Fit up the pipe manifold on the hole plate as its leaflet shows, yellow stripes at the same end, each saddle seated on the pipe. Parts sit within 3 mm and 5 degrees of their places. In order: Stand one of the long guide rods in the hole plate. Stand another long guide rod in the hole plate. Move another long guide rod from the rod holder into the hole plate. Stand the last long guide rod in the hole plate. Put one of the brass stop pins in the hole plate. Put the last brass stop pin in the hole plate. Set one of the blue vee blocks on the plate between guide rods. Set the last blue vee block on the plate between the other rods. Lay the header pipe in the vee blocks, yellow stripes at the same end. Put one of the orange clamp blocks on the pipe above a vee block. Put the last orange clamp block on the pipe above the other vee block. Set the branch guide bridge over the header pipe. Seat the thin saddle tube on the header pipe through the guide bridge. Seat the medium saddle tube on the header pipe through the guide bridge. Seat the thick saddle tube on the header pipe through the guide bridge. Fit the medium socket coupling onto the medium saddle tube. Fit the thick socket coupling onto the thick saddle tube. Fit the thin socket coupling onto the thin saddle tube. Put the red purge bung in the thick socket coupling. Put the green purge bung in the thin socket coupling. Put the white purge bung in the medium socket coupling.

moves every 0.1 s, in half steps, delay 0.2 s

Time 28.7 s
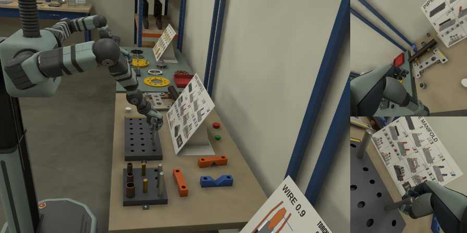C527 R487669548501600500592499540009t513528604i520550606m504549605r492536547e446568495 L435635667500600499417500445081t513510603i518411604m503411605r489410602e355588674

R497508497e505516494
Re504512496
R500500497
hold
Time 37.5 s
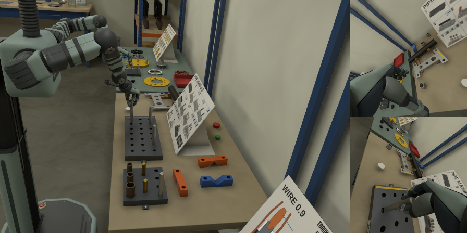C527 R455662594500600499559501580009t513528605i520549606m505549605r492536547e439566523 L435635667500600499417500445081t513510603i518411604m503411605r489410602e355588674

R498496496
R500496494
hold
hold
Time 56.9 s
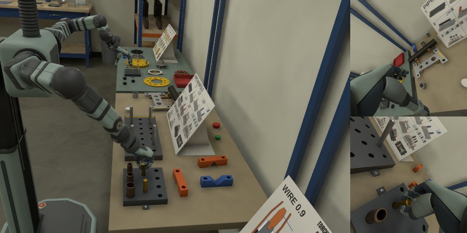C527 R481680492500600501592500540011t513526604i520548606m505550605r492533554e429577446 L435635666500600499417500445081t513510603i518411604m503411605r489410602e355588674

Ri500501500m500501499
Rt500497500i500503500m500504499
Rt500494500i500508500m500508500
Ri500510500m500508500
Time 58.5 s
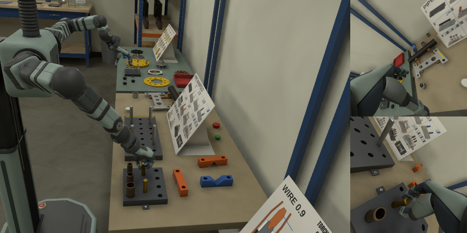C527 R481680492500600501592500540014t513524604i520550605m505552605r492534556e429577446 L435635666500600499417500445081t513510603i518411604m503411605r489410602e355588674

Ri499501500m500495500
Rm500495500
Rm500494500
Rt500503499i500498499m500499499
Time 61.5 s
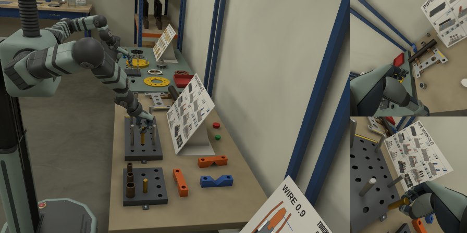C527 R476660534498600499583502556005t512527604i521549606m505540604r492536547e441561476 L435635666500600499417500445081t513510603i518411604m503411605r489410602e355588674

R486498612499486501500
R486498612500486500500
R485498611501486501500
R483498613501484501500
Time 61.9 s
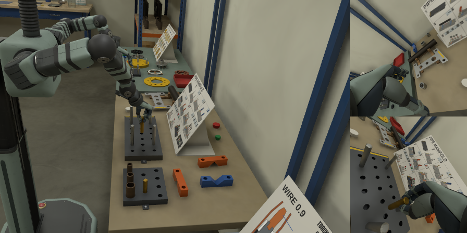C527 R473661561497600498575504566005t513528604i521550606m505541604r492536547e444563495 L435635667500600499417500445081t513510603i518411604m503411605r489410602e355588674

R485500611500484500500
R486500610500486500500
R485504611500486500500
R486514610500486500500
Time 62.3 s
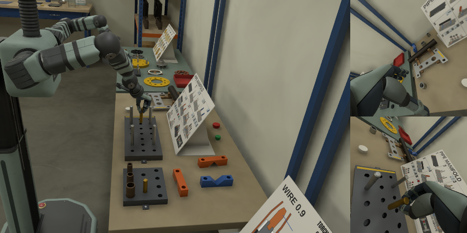C527 R470661582496600497568505573005t513528604i521550606m505541604r492536547e443567514 L435635667500600499417500445081t513510603i518411604m503411605r489410602e355588674

R484526603500486500500
R489540574500490500500e484566562
R493546543500494500500e494570533
R498532514e501552514
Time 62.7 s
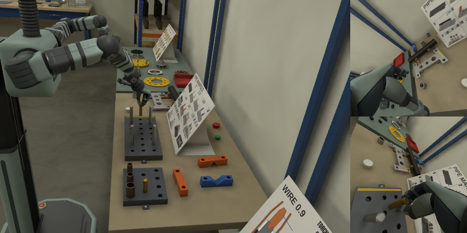C527 R467666604495600496561506579005t513528604i521550606m505541604r492536547e439577531 L435635667500600499417500445081t513510603i518411604m503411605r489410602e355588674

Re500520503
hold
hold
hold
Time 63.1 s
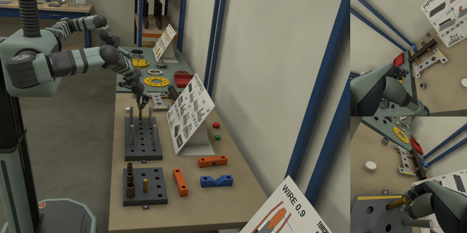C527 R467671608495600496560506580005t513528604i521550606m505541604r492536547e439583532 L435635666500600499417500445081t513510603i518411604m503411605r489410602e355588674

hold
hold
Rt503510497i497488496m500501501
R498498496
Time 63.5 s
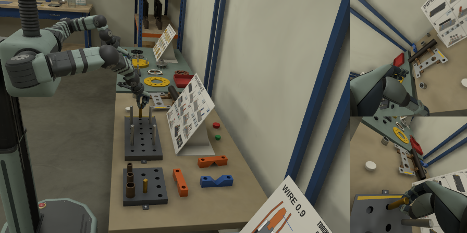C527 R467671608495600496560506580005t513528604i521550606m505541604r492536547e439583533 L435635667500600499417500445081t513510603i518411604m503411605r489410602e355588674

R498498493
hold
hold
hold
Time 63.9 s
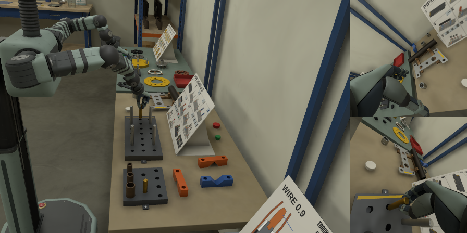C527 R467671608495600496560506580006t513528604i520550606m505542604r492536547e439583532 L435635667500600499417500445081t513510603i518411604m503411605r489410602e355588674

R497498497503500500500
R497500497508500500500
R498502496511500500500
R497502494511500500500t501510497
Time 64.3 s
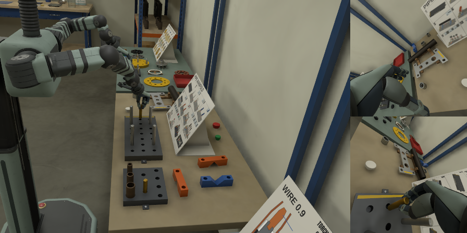C527 R467672608495600499560504580006t513528604i520550606m505542604r492536547e440583531 L435635667500600499417500445081t513510603i518411604m503411605r489410602e355588674

R497504494508500500500
R497506497
R499508499
R499506499
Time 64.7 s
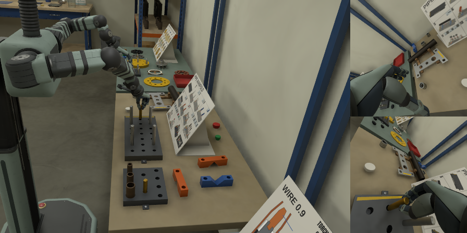C527 R467673608495600504560499580006t513528604i519550606m505542604r492536547e441585528 L435635667500600499417500445081t513510603i518411604m503411605r489410602e355588674

R497506497
R498504496
R498504496
R500506497
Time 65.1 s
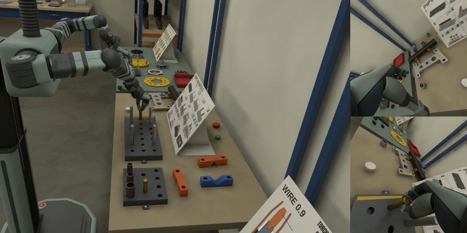C527 R467675608496600504560499580006t513528604i519550606m505542604r492536547e441586529 L435635667500600499417500445081t513510603i518411604m503411605r489410602e355588674

R499510499
R497510497
R497510497
R497510497
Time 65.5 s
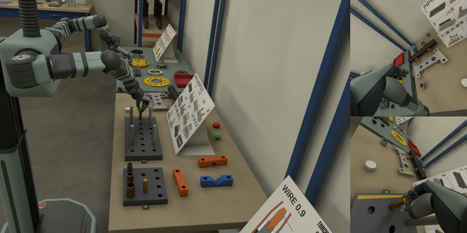C527 R467677608495600504560499580006t513528604i519550606m505542604r492536547e441588529 L435635667500600499417500445081t513510603i518411604m503411605r489410602e355588674

R497510497
R497508497
R499506499
hold
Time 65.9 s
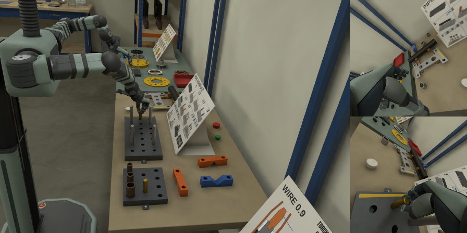C527 R467679608495600504560499580006t513528604i519550606m505542604r492536547e441590529 L435635667500600499417500445081t513510603i518411604m503411605r489410602e355588674

hold
R497500497t502508497i499490496
Rt501503499i500496499
Rt500501500i500501500
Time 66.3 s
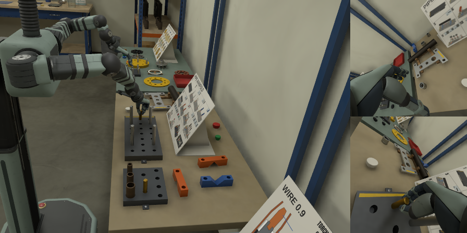C527 R467680608496600504560499580006t513528604i520550606m505542604r492536547e441590530 L435635667500600499417500445081t513510603i518411604m503411605r489410602e355588674

Rt499500500i499501500m500501500
Rt500499500i499501500
Ri499501500m500502500
Rt500498500i500502500m500503500
Rt500495500i500506499m500508500r500499502
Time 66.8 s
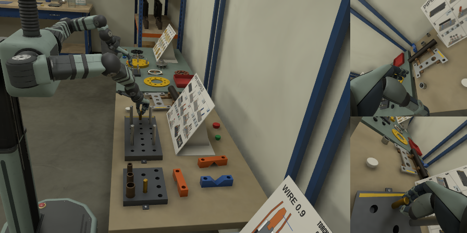C527 R467680608495600504560499580009t512525604i519552606m505543604r492536547e441590530 L435635667500600499417500445081t513510603i518411604m503411605r489410602e355588674

Rt500494500i500506499m500513501r500499504
Ri500504499r500498505
Rt500499500r500499505
Rt500501500i501500500r500499504
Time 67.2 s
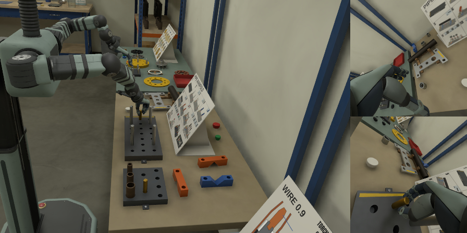C527 R467680608495600504560499580023t512520604i519558605m505555605r492535551e441590530 L435635667500600499417500445081t513510603i518411604m503411605r489410602e355588674

R498496496
R498472496
R498440496t500499500i500501500m500502500r500500501
R501416487500502500500
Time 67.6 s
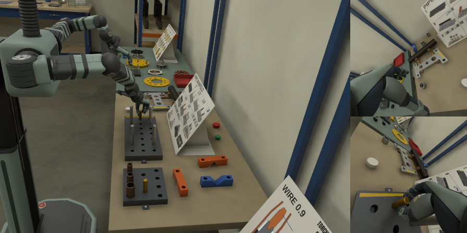C527 R467678608495600504560499580024t512521604i520558605m505557605r492534555e441589529 L435635667500600499417500445081t513510603i518411604m503411605r489410602e355588674

R502408472500506500500m500502500
R505418442500512500500i500501500
R508442412500518500500
R511470391499522499500e515462419
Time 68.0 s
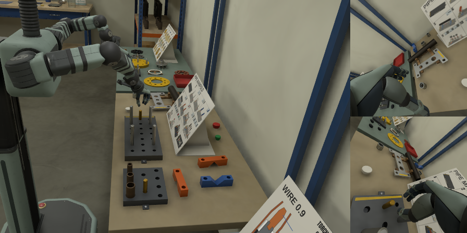C527 R468661602496600505563499578026t512520604i520559605m505559605r492534555e442574522 L435635667500600499417500445081t513510603i518411604m503411605r489410602e355588674

R512490383499524499500
R511502382497524500500
R512506383497524500500
R511508382497526500500
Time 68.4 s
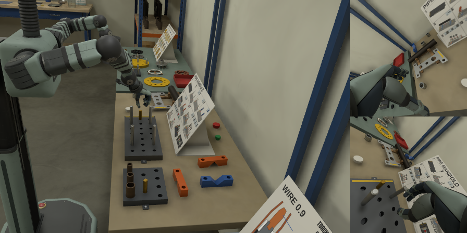C527 R471658579498600504575499566027t512520604i520559605m505559605r492534555e445567505 L435635666500600499417500445081t513510603i518411604m503411605r489410602e355588674

R512508383500526500500e499496418
R512508381500524500500e496502415
R511510382497524500500e491502421
R512510383497524500500
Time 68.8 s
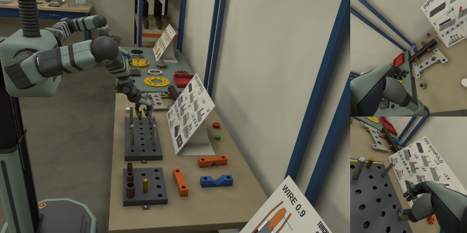C527 R474660552499600504587499549027t512520604i520559605m505559605r492534555e445566487 L435635667500600499417500445081t513510603i518411604m503411605r489410602e355588674

R511508385499524499500
R512508383499524499500
R511508382497526500500
R511508382497526500500e468510422
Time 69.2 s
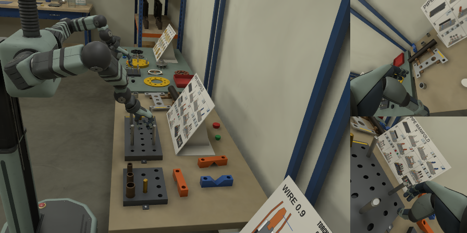C527 R477661531500600503593499535027t512520604i520559605m505559605r492534555e441566470 L435635667500600499417500445081t513510603i518411604m503411605r489410602e355588674

R512508381497524500500
R511508382497524500500
R512508383500524500500
R512508383500524500500
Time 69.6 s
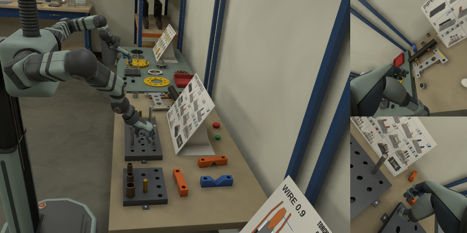C527 R480663507500600502598500518027t512520604i520559605m505559605r492534555e433568454 L435635666500600499417500445081t513510603i518411604m503411605r489410602e355588674

R511510385497524500500e452522440
R511512385497526500500
R511516385497526500500
R509522405497520500500
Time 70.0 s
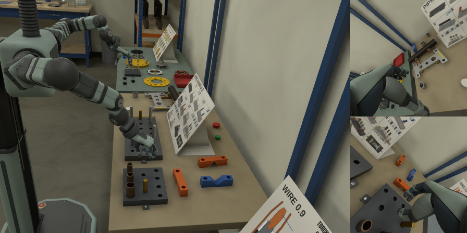C527 R483666483500600501600500500027t512520604i520559605m505559605r492534555e423572441 L435635666500600499417500445081t513510603i518411604m503411605r489410602e355588674

R506530429497514500500
R503524459500508500500
hold
hold
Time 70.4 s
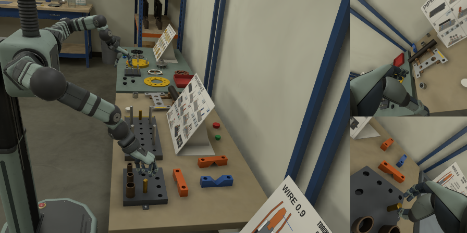C527 R485671467499600501599501489027t512520604i520559605m505559605r492534555e418576436 L435635666500600499417500445081t513510603i518411604m503411605r489410602e355588674

R499496501499500499500
hold
hold
hold
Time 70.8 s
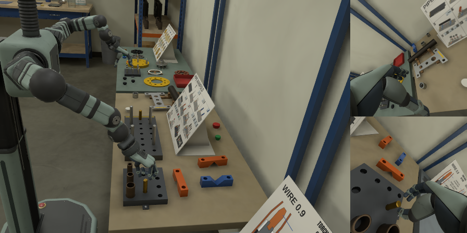C527 R485671467500600500599500489027t512520604i520559605m505559605r492534555e418576436 L435635666500600499417500445081t513510603i518411604m503411605r489410602e355588674

hold
R497500500
R497500503
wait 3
R499514499
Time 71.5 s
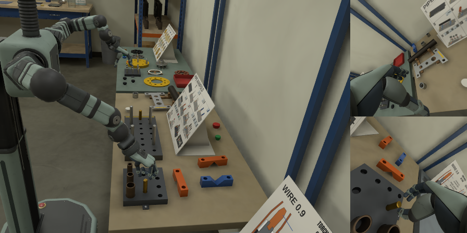C527 R485671468500600500599500489027t512520604i520559605m505559605r492534555e419576437 L435635666500600499417500445081t513510603i518411604m503411605r489410602e355588674

R500530497
R497540497
R499538499t500501500i500498500m500498500
R499526499t500504500i500495500m500495500
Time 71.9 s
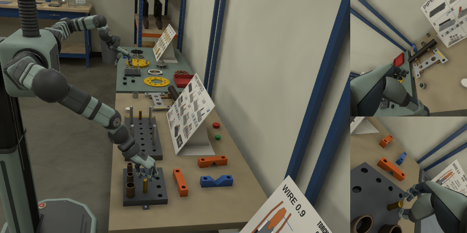C527 R485676468500600500599500489027t512520604i520559605m505559605r492534555e421578438 L435635666500600499417500445081t513510603i518411604m503411605r489410602e355588674

R497512500i500495500m500495500
Rt500504500i500495500m500495500
Rt500504500i500495500m500495500
Ri500495500m500495500
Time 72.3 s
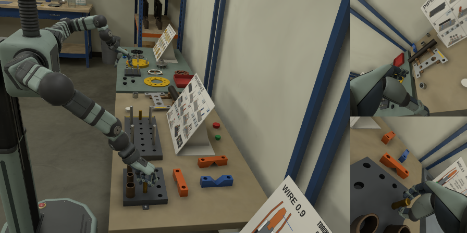C527 R485680468500600500599500489019t512523604i520555605m505554605r492534555e423580439 L435635666500600499417500445081t513510603i518411604m503411605r489410602e355588674

Rt500504500i500494500m500494500
Rt500504500i500494500m500494500
Rt500501500i499498500m500499500
Rt501506498i499497498m500498498r500500499
